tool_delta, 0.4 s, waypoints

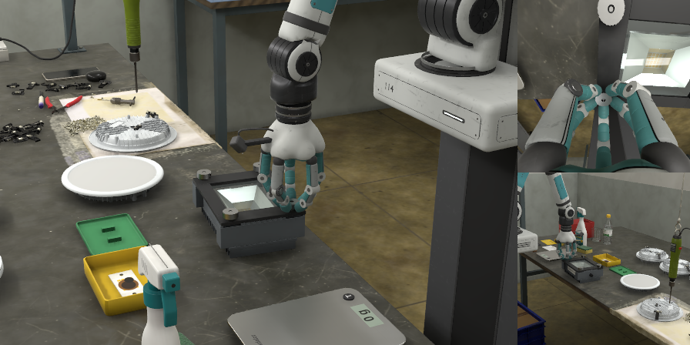R 57 626 1347, 0 100 0, 53 0 85, 20, tips 0 -19 146, 18 -6 146, 11 15 146, -10 14 146, -17 -6 146. Camera 716, 0 39 92, 100 0 0

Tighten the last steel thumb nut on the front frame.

R500500500500500497501t500499500i500499500m501500500r499500500l500499500
